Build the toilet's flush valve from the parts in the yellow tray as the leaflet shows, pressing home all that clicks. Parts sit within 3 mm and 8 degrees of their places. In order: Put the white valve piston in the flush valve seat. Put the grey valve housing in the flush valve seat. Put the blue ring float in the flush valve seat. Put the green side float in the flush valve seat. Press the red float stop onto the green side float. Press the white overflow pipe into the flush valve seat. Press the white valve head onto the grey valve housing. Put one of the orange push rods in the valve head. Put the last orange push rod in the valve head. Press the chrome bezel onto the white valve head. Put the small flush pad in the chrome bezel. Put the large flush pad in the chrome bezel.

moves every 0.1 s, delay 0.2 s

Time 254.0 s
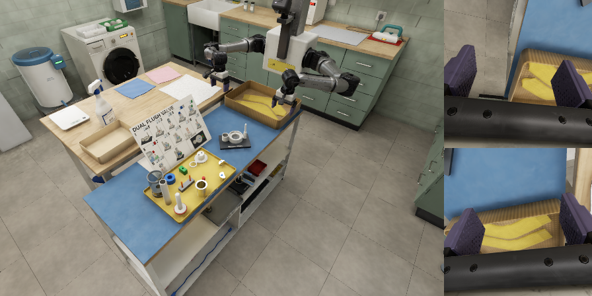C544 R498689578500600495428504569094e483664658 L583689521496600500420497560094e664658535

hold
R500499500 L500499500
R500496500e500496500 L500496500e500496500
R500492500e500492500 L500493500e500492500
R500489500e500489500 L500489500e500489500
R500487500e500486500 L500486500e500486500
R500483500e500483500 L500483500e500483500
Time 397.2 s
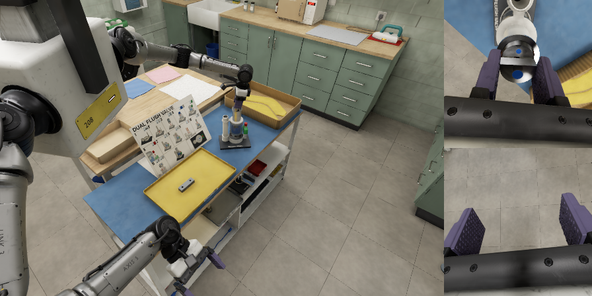C544 R496672301567557453442500418094e424612260 L522684526482598500498500600041e451620531

L500509500
hold
L499503500
hold
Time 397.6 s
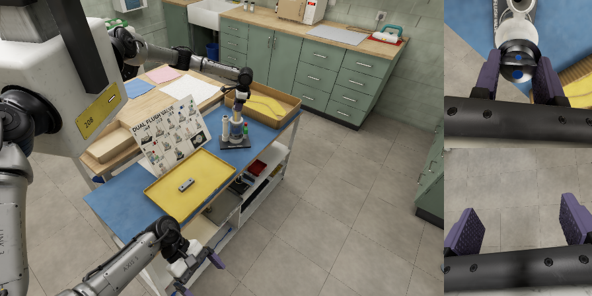C544 R496672301567557453442500418094e424612260 L523688526482598500498500600041e452622530

hold
L499503500501500500511
hold
hold
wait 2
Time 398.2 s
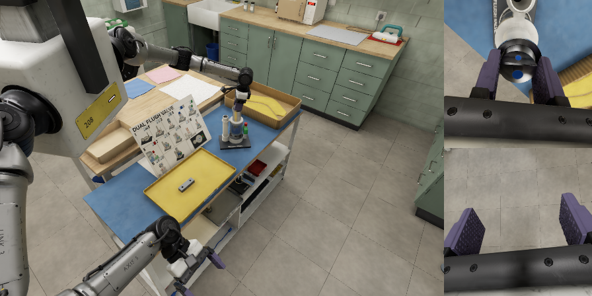C544 R496672301567557453442500418094e424612260 L523688526481598500498500600041e452622530

hold
hold
hold
L500489500
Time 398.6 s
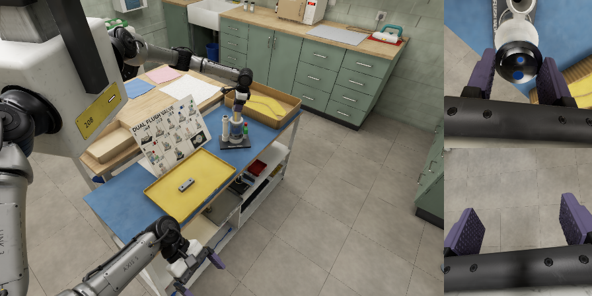C544 R496672301567557453442500418094e424612260 L522688526481598500498499600052e452622530

L500477500500500500515
L501468501
L500466500499500500525
L500470500
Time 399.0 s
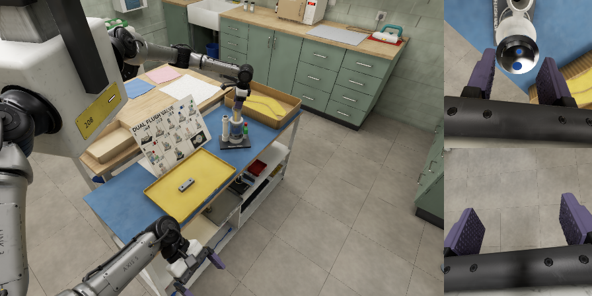C544 R496672301567557453442500418094e424612260 L522682526482598500498499600052e451620532

L500478500500500500500
L500488499
hold
hold
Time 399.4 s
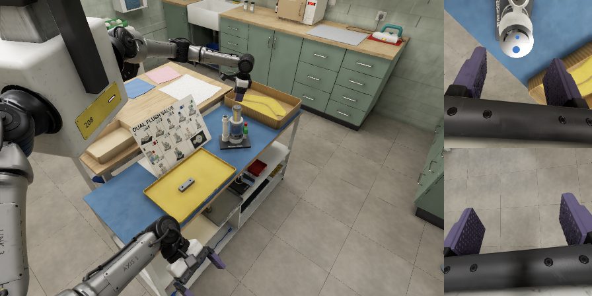C544 R496672301567557453442500418094e424612260 L523670526482598500498500600075e450614535

hold
hold
hold
hold
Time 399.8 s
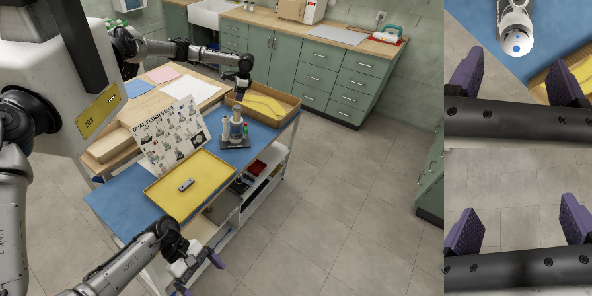C544 R496672301567557453442500418094e424612260 L523670525482598500498500600077e450614535

hold
hold
hold
hold
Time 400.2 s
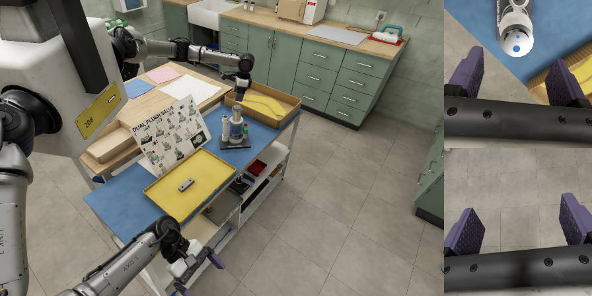C544 R496672301567557453442500418094e424612260 L523670525482598500498500600077e450614535

done
